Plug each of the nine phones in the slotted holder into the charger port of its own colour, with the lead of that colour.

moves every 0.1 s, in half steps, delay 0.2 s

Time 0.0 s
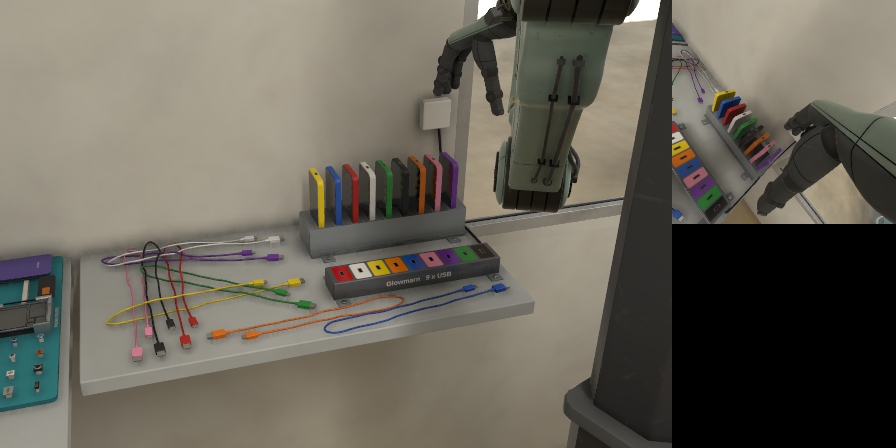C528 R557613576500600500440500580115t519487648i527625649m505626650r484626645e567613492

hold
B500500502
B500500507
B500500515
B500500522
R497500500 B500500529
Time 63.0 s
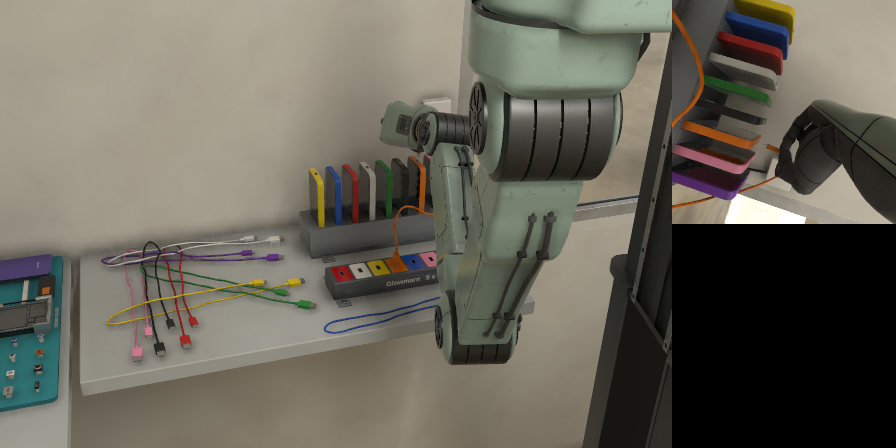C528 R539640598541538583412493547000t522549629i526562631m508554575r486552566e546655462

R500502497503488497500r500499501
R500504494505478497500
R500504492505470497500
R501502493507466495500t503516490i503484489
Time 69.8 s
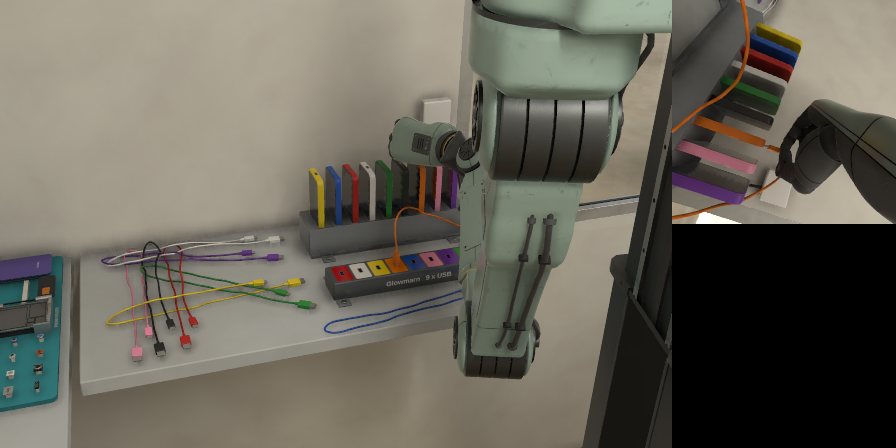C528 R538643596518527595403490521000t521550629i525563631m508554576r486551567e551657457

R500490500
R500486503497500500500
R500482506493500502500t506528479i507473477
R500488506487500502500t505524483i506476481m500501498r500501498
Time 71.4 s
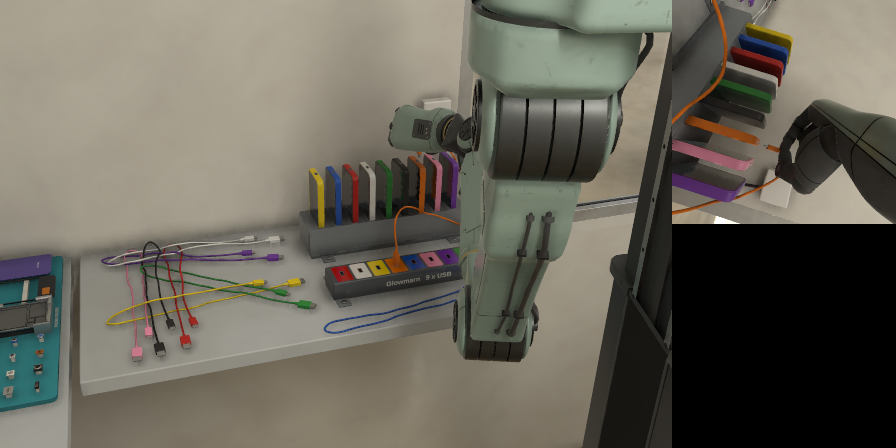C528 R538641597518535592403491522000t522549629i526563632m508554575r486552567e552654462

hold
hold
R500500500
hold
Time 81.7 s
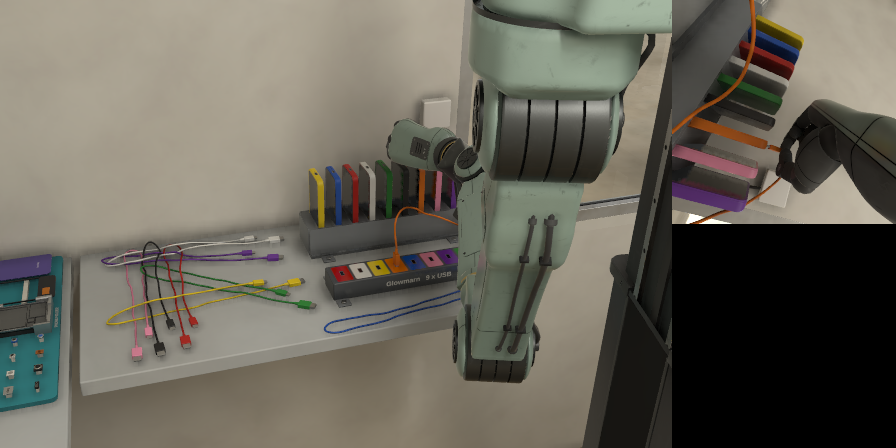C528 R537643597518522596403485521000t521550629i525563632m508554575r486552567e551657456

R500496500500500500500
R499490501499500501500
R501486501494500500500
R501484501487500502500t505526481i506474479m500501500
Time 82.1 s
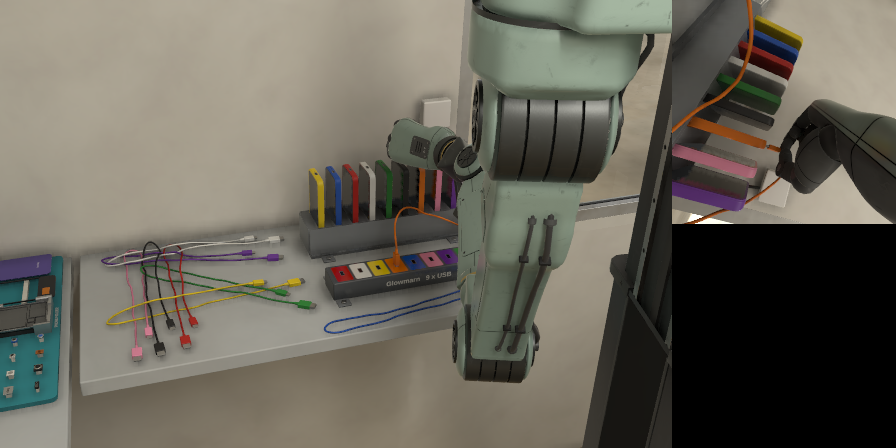C528 R537643597518522596403485522000t521550629i525563632m508554575r486552567e551657456

R503488503482500502500t505522485i506477483m500501498r500501498
R503492503482498502500t504519488i504481486m500501497
R503498503485498502500t503515491i503484489m500501498
Rt503514491i503485489m500500501r500500501
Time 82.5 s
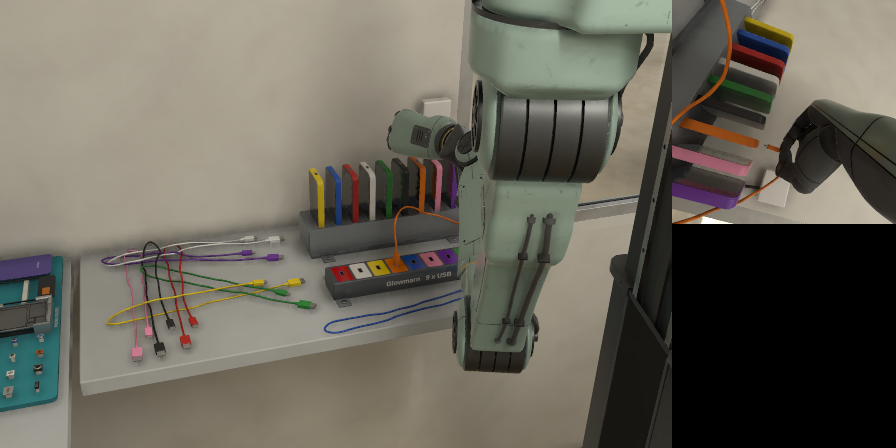C528 R538641597518531593404486523000t522550629i525563632m508554575r486552566e552656460

hold
Rm500499502
Rr500500501
hold
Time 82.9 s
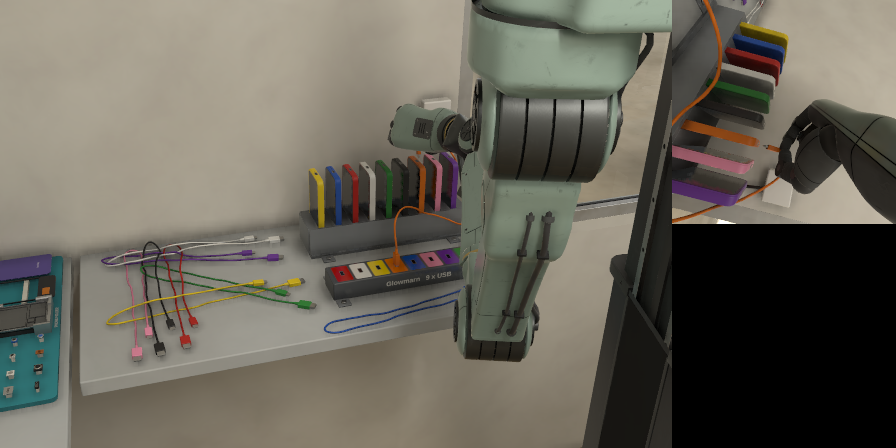C528 R538641598516537591404487523000t522550629i526563632m508555574r486552566e552654462

hold
R501498499506496502500
R500498497514492505500
R500498494522488506500
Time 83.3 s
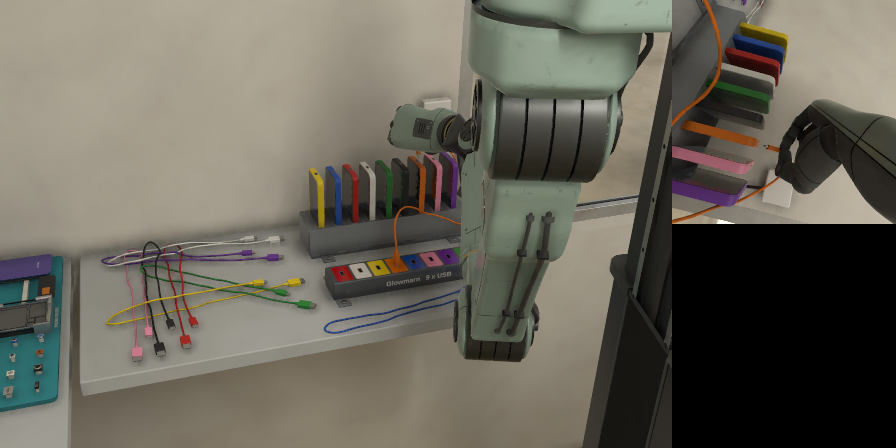C528 R538641598516537592404486522000t522549629i526563632m508554575r486552567e552654462

R502498494527484508500
R503496497525486508500t503516490i503483488m500500501
R503500497519490506500t503519488i503481486
R501500499510494504500t503516490i503484488m500501500
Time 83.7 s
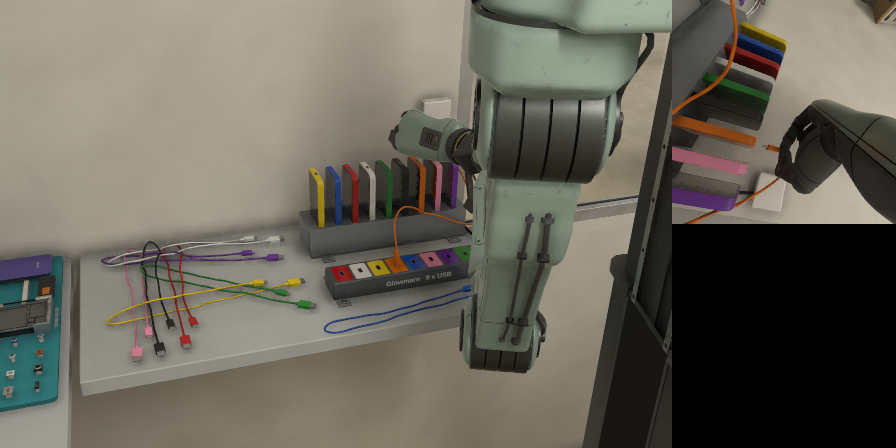C528 R538639597505521598403478510000t522549629i526563632m508554575r486552567e554656459

R500500500504498501500t503515491i503485489m500500499
hold
Rm500499500
hold
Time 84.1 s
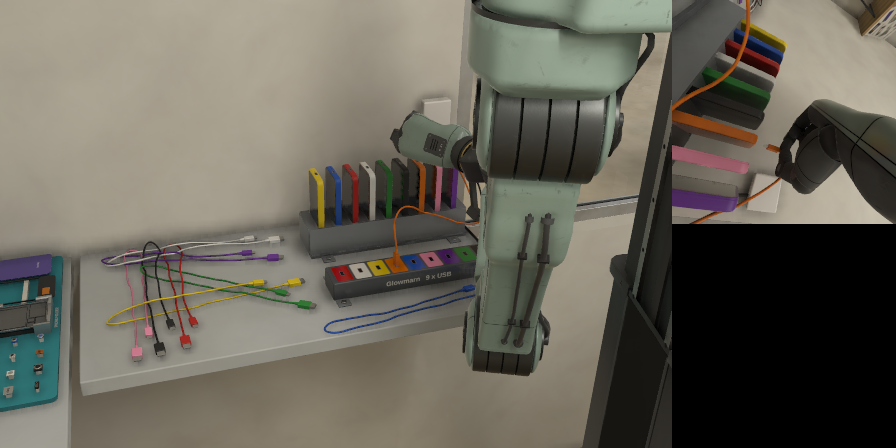C528 R538639597501514599403475505000t522550629i525563632m508555575r486552567e555656458

hold
R500500500499494499500
R500500500500488497500
R503500500500480497500
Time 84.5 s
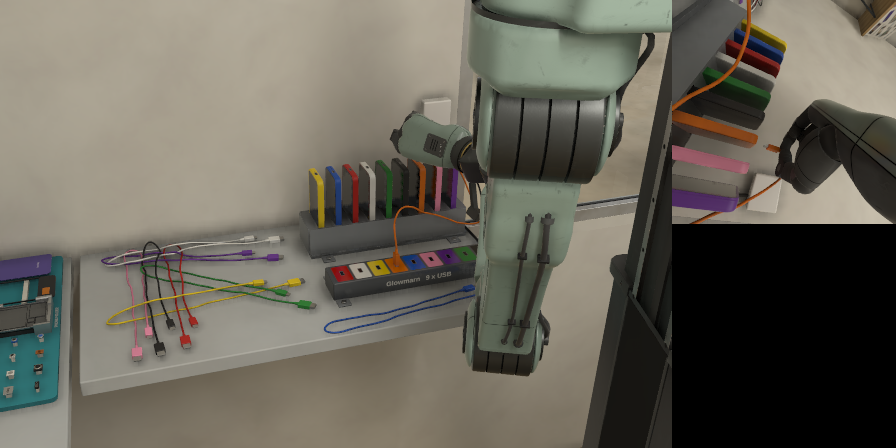C528 R538639597500515599403476504000t522550629i525563632m508554575r486552567e555656458

R503500500500474497500
R503498500500476497500t504518489i504482487
R501500501500484497500
R500500500500492497500t503515491i503485489
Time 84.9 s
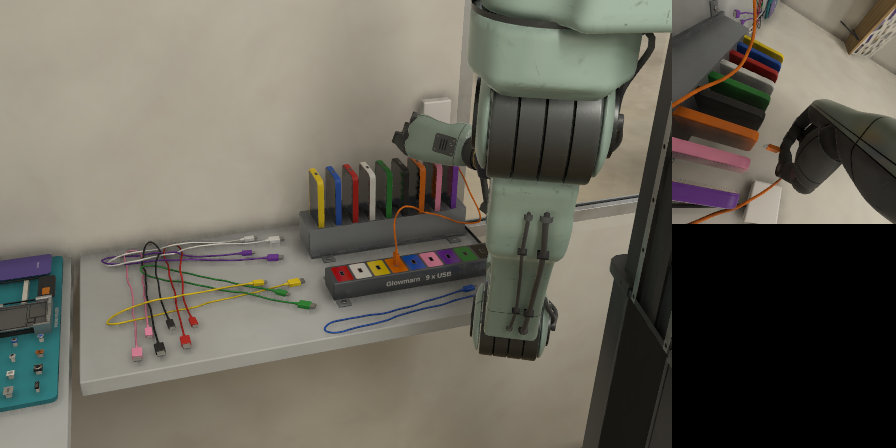C528 R537639597485515598403478489000t522550629i525563632m508554575r486552567e558653463

hold
hold
hold
hold
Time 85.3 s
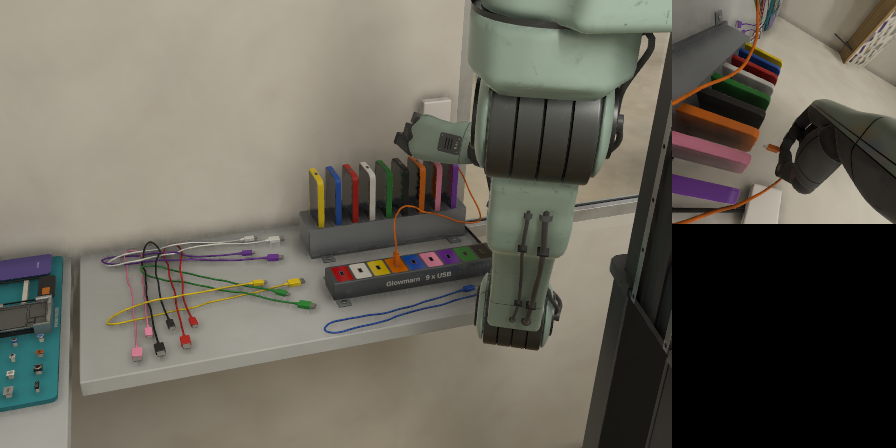C528 R537639597480515597404479483000t522550629i525563632m508554575r486552567e560651466

R500510500500496500500
R500520497501494499500
R501518499501496499500
R500512500
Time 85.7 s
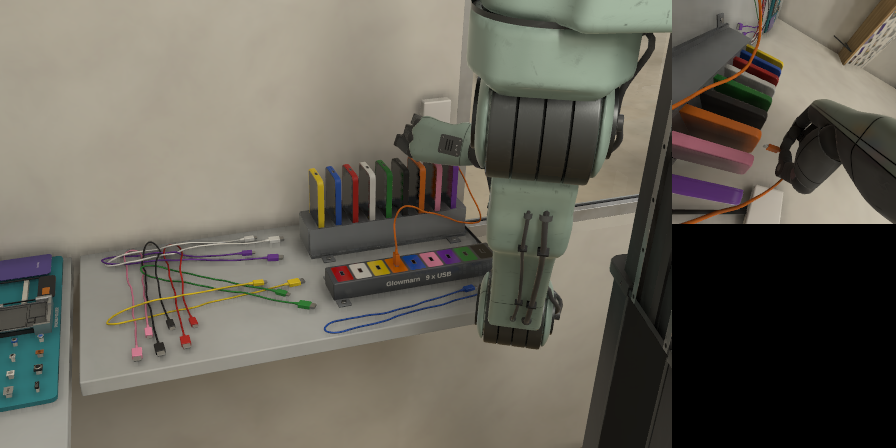C528 R537641597478515596404480481000t522550629i525563632m508554575r486552567e560651467

R500508500
R500506500
R500510500t503516490i503483488
R500512500t504519488i504481486
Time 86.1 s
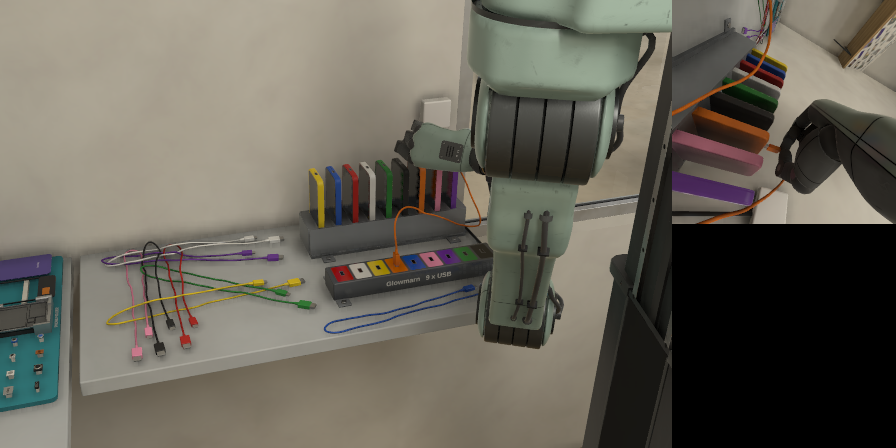C528 R537643597477514596404480480000t522550629i525563632m508554575r486552567e560651467

Rt505522485i505478483
Rt505524483i505476481
Rt506527480i507474478
R499510499t506529478i507472475
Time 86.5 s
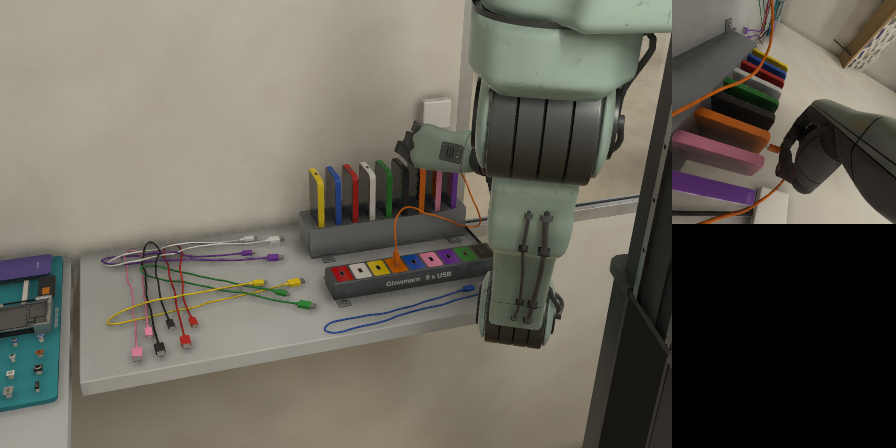C528 R537643597477514596404480480000t521550629i525563632m508554575r486552567e560651467

hold
hold
R500516500
R500520500
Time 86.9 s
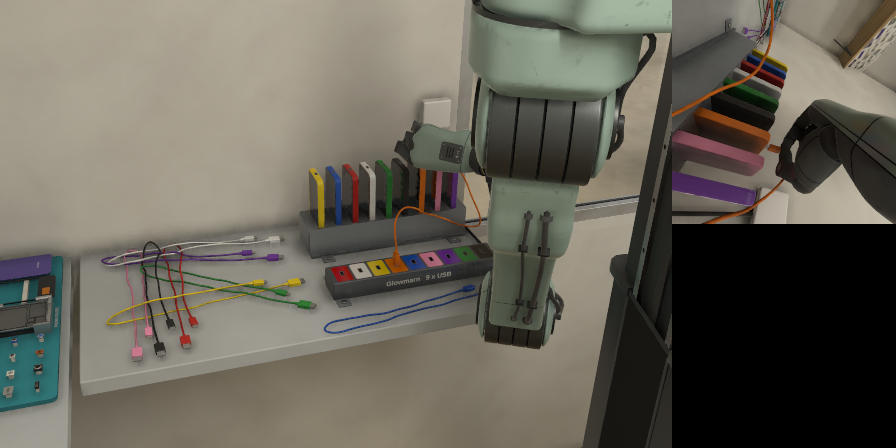C528 R537643596477514596404480480000t521550629i525563632m508554575r486552567e560651467

R500522500
R499526499
hold
hold
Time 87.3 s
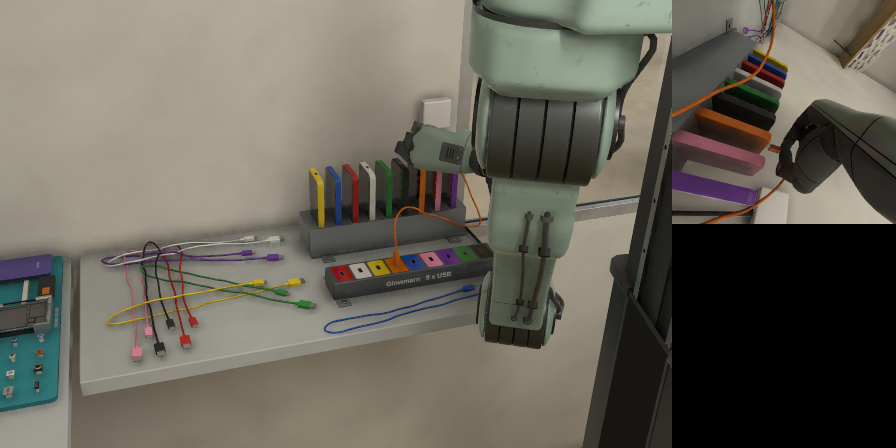C528 R537643596477514596404480480000t521550629i525563632m508554575r486552567e560651467

hold
hold
R501526501
R501528501i507471475
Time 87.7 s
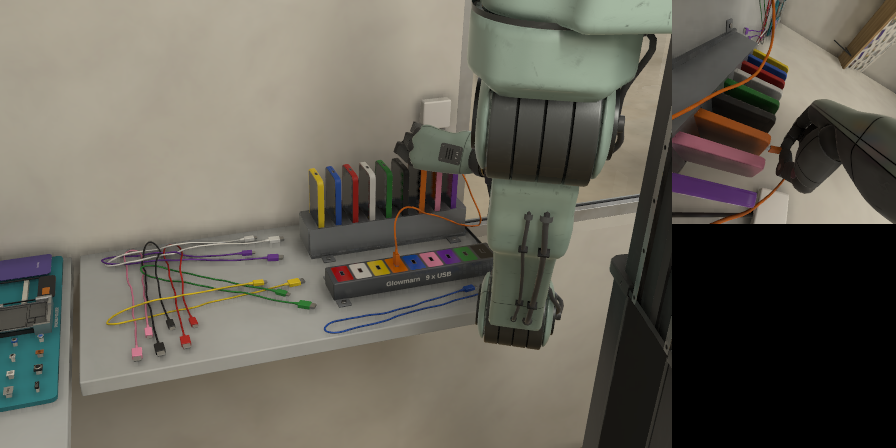C528 R537643596477514596404480480000t521551629i525563632m508554575r486552567e560651467

R501530499
R501530499t507528477
hold
hold
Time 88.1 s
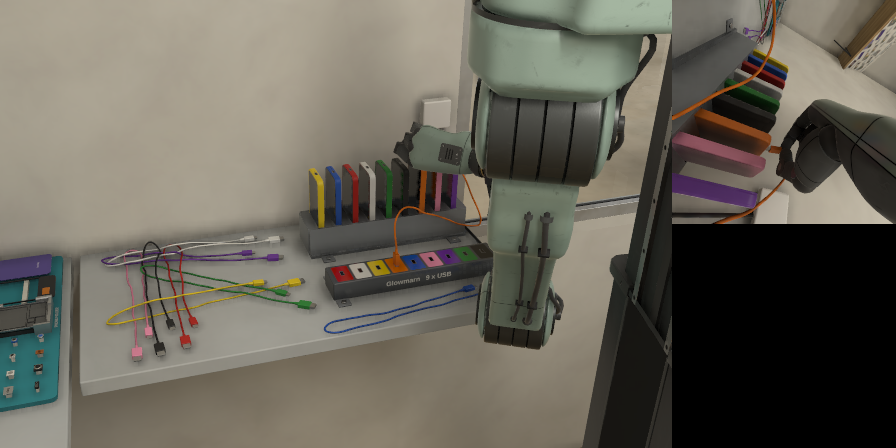C528 R537644596477513596404480480000t521551629i525564632m508554575r486552567e560651467

hold
hold
R503530500
hold
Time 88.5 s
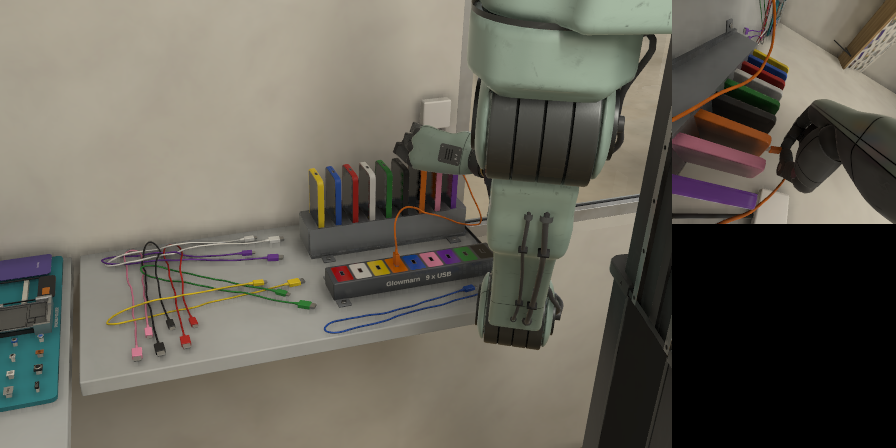C528 R537644596477513596404480480000t521551629i525564632m508554575r486552567e560651467

R504532501
R504534501
R504536498
hold
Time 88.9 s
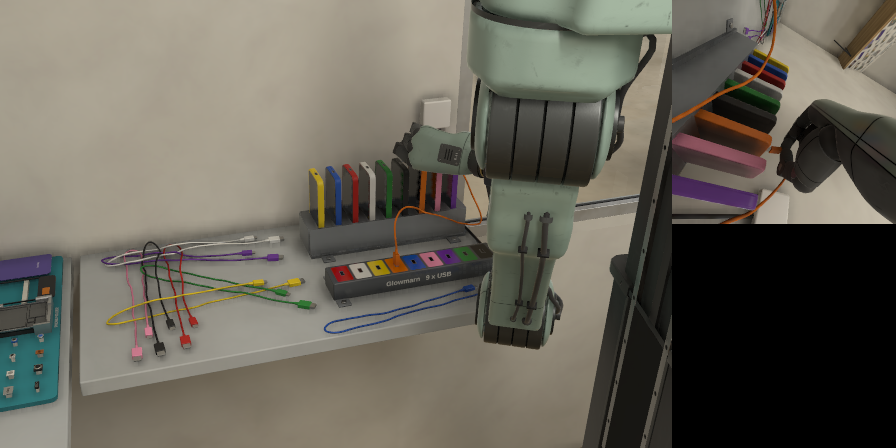C528 R537644597477513596404480480000t520552629i525564632m508554575r486552567e560651467

Rt508527477i508469474
hold
Rt508527477
hold
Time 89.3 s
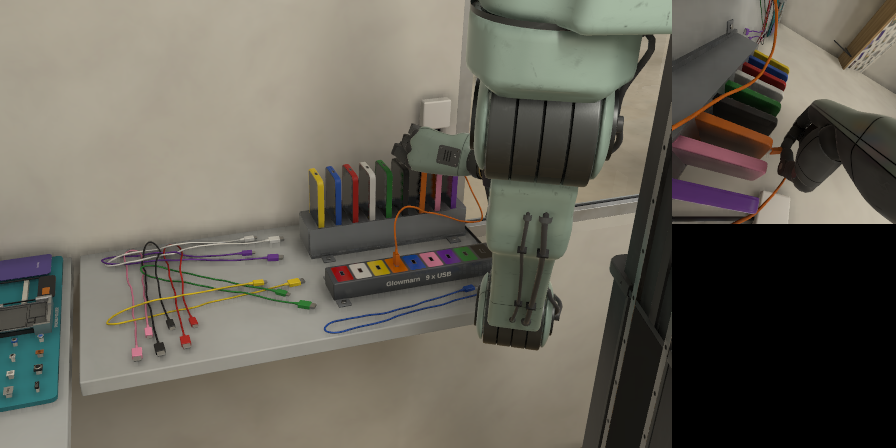C528 R536644596477513596404480480000t520553629i525565632m508554575r486552567e560651467

hold
hold
hold
hold
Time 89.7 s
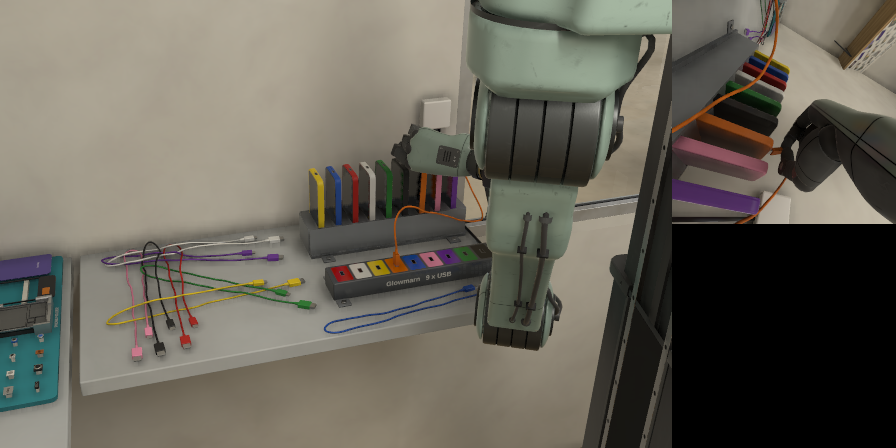C528 R536645596477513596404480480000t519554629i525566632m508554575r486552567e560651466

hold
hold
hold
R509530502
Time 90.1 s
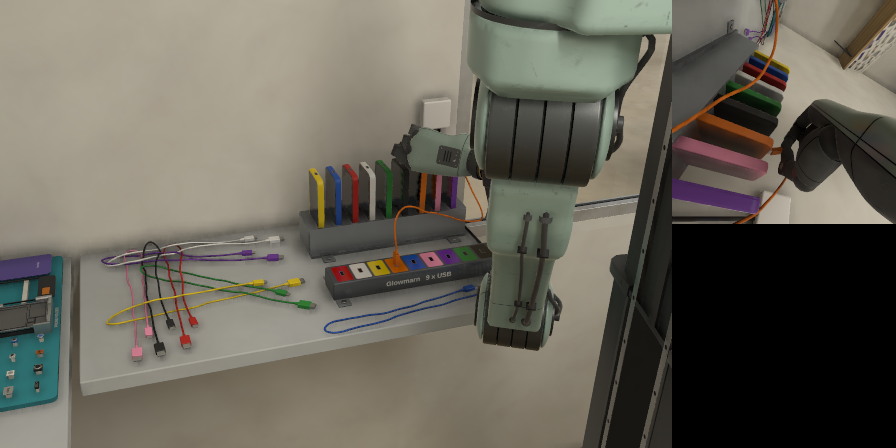C528 R536645596477513596404480480000t519554629i525566632m508554575r486552567e560651466

hold
hold
hold
hold
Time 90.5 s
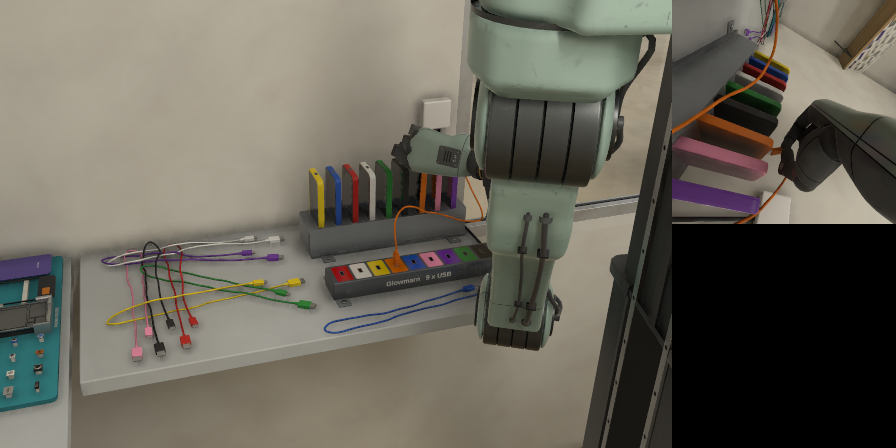C528 R536645596477513596404480480000t519554629i525566632m508554575r486552567e560651466

R504510501
R500494500500500500500
R499488501
R499484501500500500500
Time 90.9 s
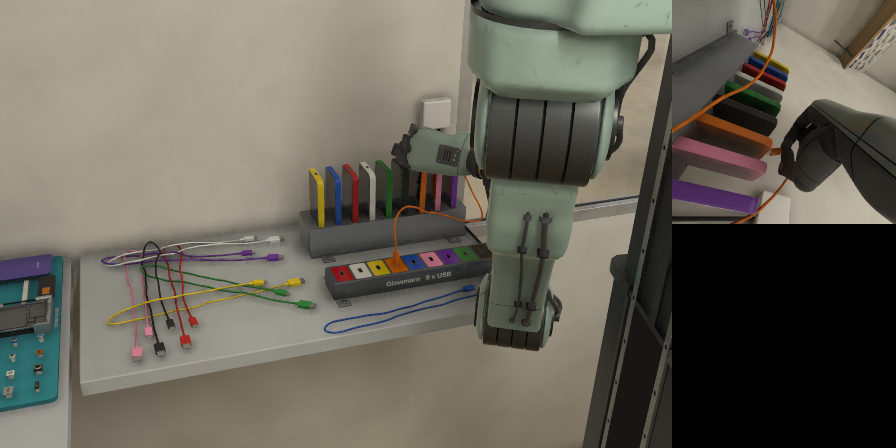C528 R536644596477514596404480480000t519553629i525565632m508554575r486552567e560651466

R499482501493500499500t508526479i507470476
R499486504484500497500t507522483i506473480m500501499r500500499
R500490508478500494500t507519486i506476483m500501498r500501498
R503494511474500493500t506515489i504480487
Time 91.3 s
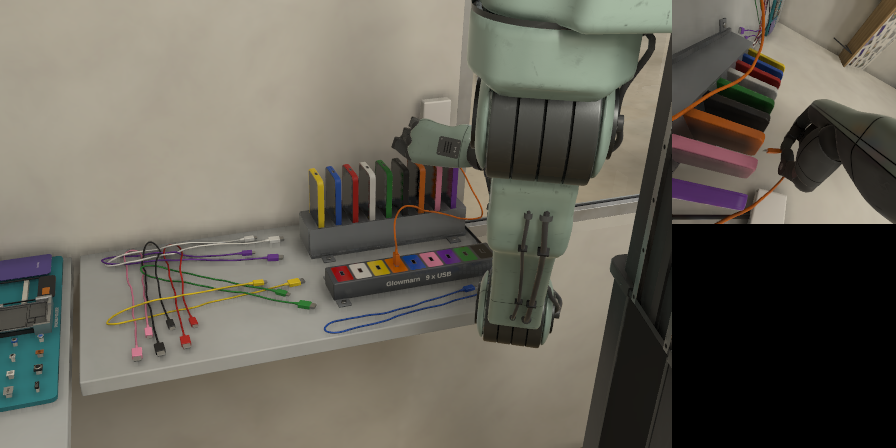C528 R536641597477518596404480481000t519553629i525565632m508554575r486552567e560651467

R505496510476500494500t505513491i503483489
R503496505484500497500t506515490i504482488m500500501r500500501
R501500501491500498500t505514491i503483489
Rr500499501
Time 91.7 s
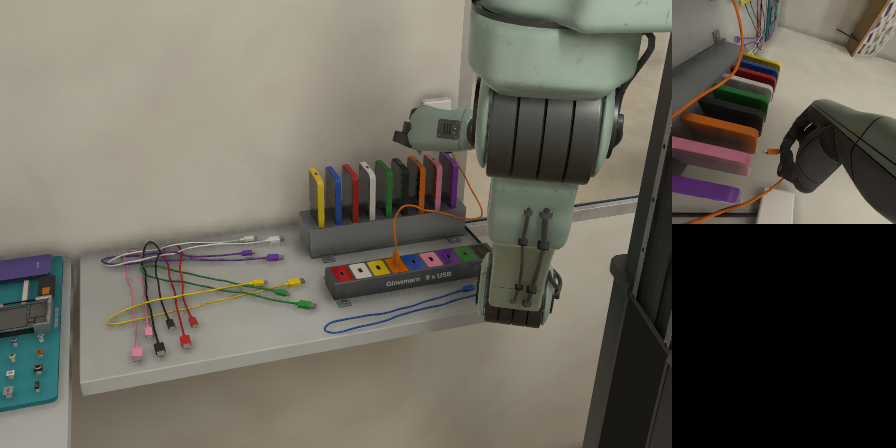C528 R537641599479535591403481485000t519551629i526563632m508555573r486553565e561647473

Rt505515491m500500501
hold
Rr500500501
hold
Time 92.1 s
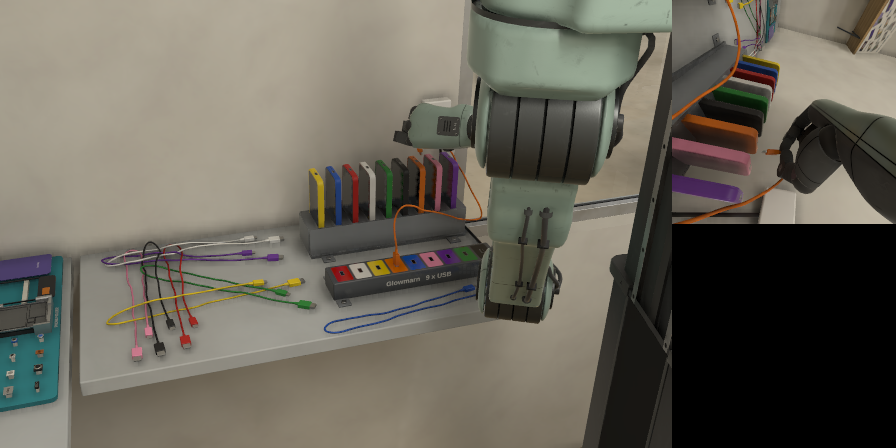C528 R537641599479538590403482485000t519550629i526562632m508555575r486552567e561646474

hold
R500496500
R499492499
R497486497499502501500
R493478496496502502500
R482464490493504502500
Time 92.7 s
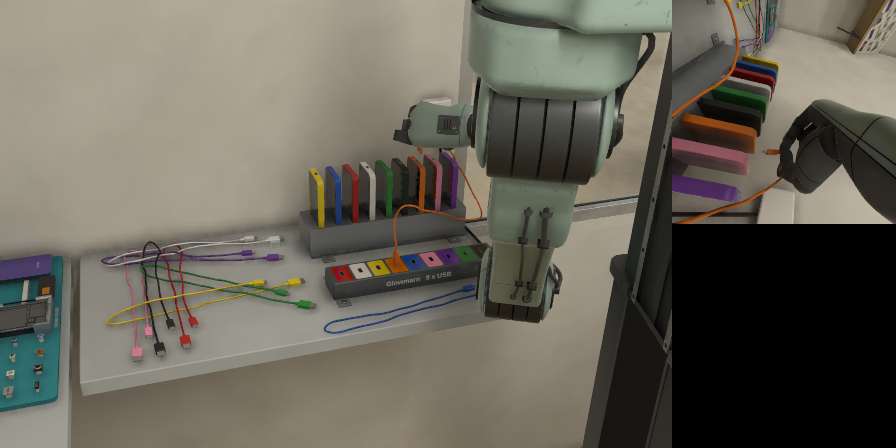C528 R537640599479538590403482485000t519550629i526562632m508555575r486552567e561646474

R469454481488508505500
R453452469481514507500
R438454458478518507500
R426462450475520510500
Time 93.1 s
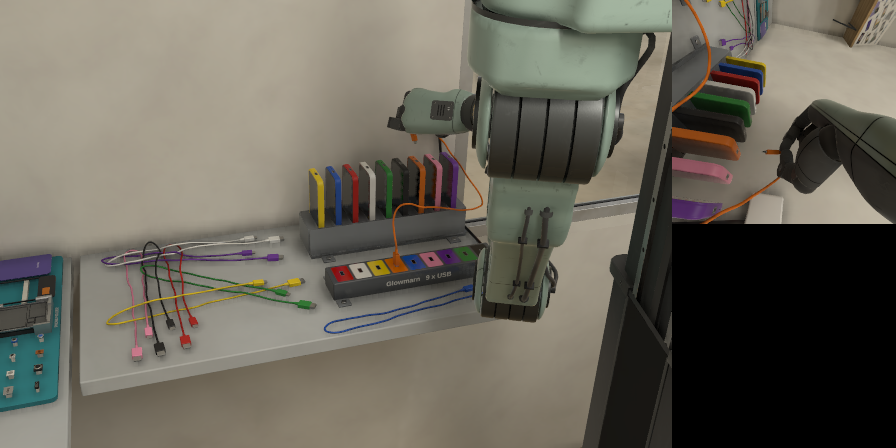C528 R533633596481543589403478490000t519550629i526562632m508555575r486552567e559646474

R415470446471520512500t505516490i503483488
R406486440470522513500t506519487i504480485m500499501
R400500435468524512500t507522485i505478483
R397516432468524512500t508525482i506475480
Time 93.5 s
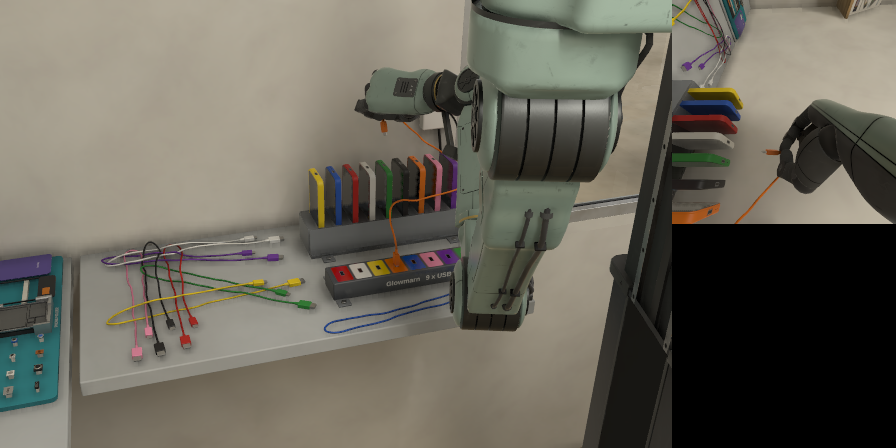C528 R517625585491559580405472509000t519550629i526562632m508555575r486552567e550649472

R398526434468524512500t508527480i506473477
R407540433467522513500t509530477i507471474
R418552433467522513500
R432562429468524512500
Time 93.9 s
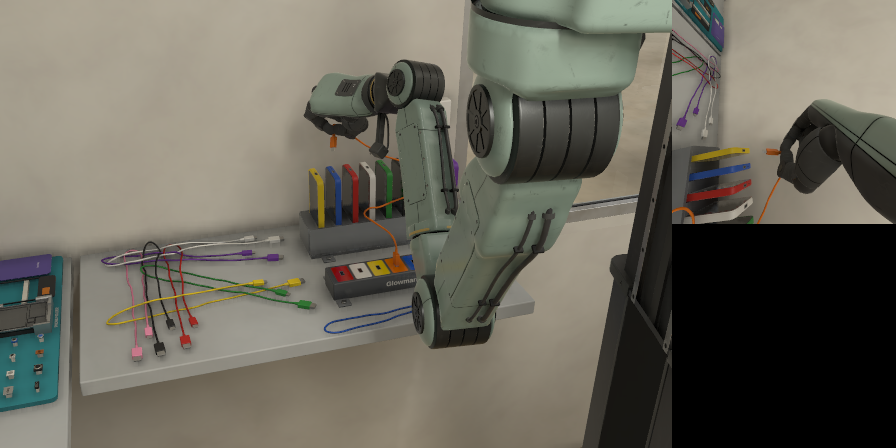C528 R495628570498576565412469534000t519551629i525562632m508554576r486552567e538652466

R443570425468524512500
R457576422468524512500
R470578417468524512500
R476582412467522513500
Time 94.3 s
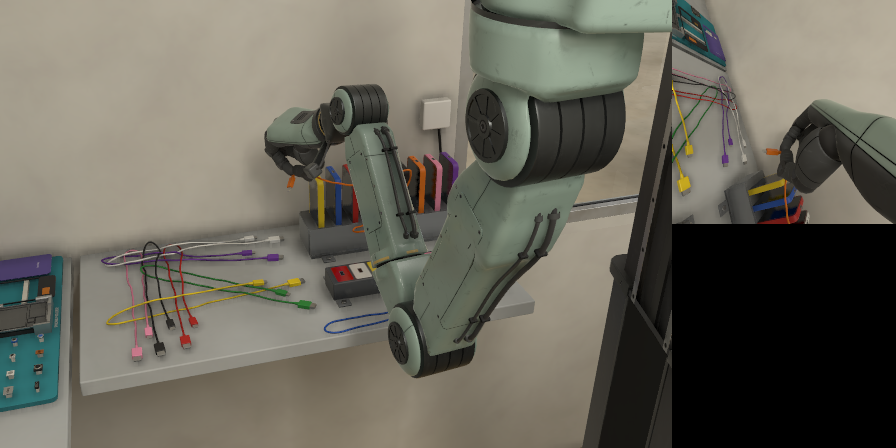C528 R479643553500590544423472557000t519551629i525562632m508554576r486552567e531656456

R481582410467522513500
R484584413468522512500
R485586417469522510500
R486584429472520510500
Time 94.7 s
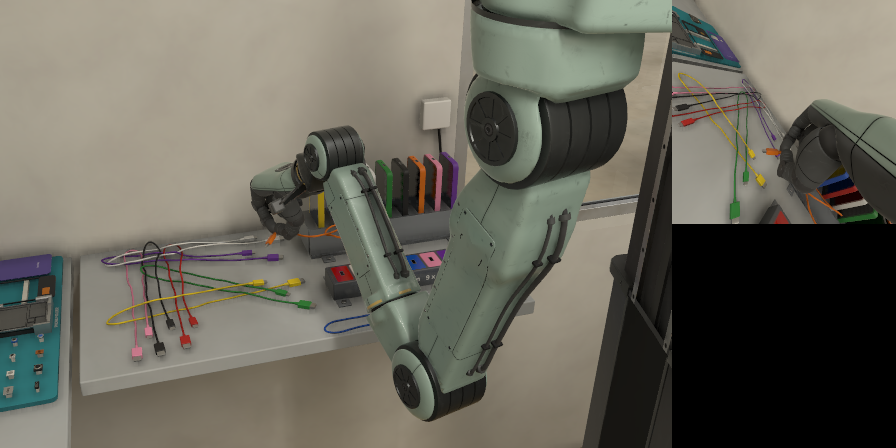C528 R473661533497598521438482576000t519551629i525562632m508554576r486552567e533661442

R488578441476516508500
R492568455482512505500
R495558469488508505500t509529478i507472475
R498544482492506503500t508525481i506475479m500501498r500500499
